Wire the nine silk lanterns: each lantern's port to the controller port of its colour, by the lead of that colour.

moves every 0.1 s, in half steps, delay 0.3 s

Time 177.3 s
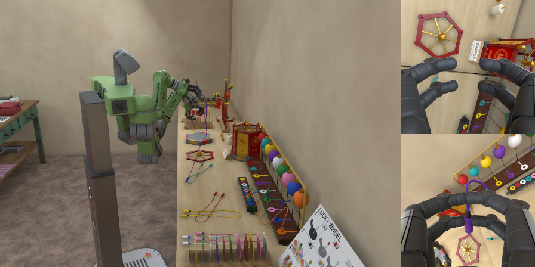C520 R500624759587549509478553418000t518494630i518504630m482511628r482489628e441652701 L495676829538586535584452526028t518522631i518478631m482478631r482522631e429674769

R502434499508508493500
R501432497508508493500
R501430497508506493500
R501430497
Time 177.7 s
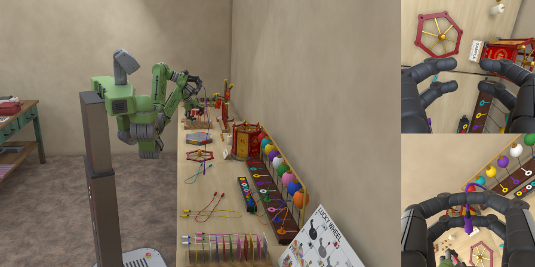C520 R502610759590543506476560424000t518494630i518504630m482511628r482489628e440644706 L495676829538586535584452526028t518522631i518478631m482478631r482522631e429674769

R501434497503500497500
R499446496
R499460496502500499500
R499476496
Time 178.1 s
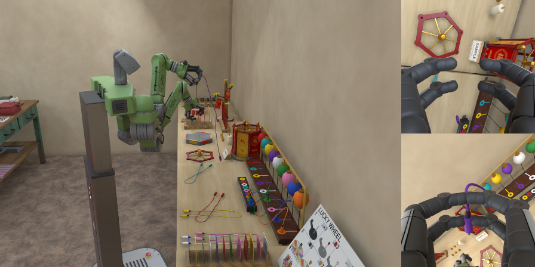C520 R502595759592540503475564427000t518494630i518504630m482511628r482489628e440633710 L495676829538586535584452526028t518522631i518478631m482478631r482522631e429674769

hold
hold
hold
hold
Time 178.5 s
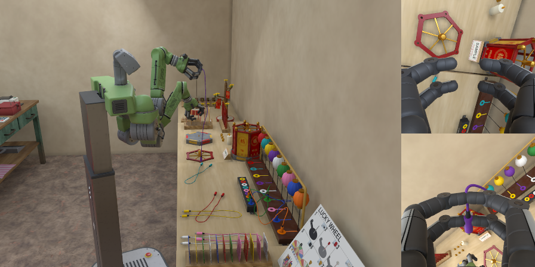C520 R502588760592539504475565428000t518494630i518504630m482511628r482489628e440625711 L495676829538586535584452526028t518522631i518478631m482478631r482522631e429674769

hold
hold
hold
hold
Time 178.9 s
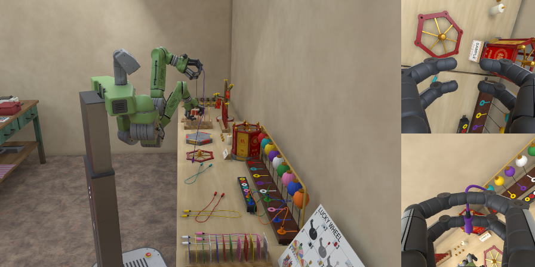C520 R502588760592539504475565428000t518494630i518504630m482511628r482489628e440626711 L495676829538586535584452526028t518522631i518478631m482478631r482522631e429674769

hold
hold
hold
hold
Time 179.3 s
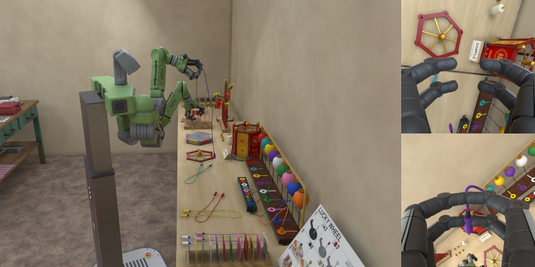C520 R502588760592539504475565428000t518494630i518504630m482511628r482489628e440626711 L495676829538586535584452526028t518522631i518478631m482478631r482522631e429674769

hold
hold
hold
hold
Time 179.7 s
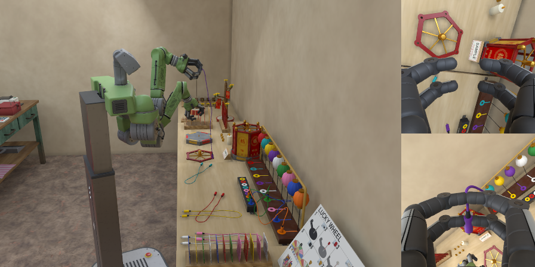C520 R502588760592539504475565428000t518494630i518504630m482511628r482489628e440626711 L495676829538586535584452526028t518522631i518478631m482478631r482522631e429674769

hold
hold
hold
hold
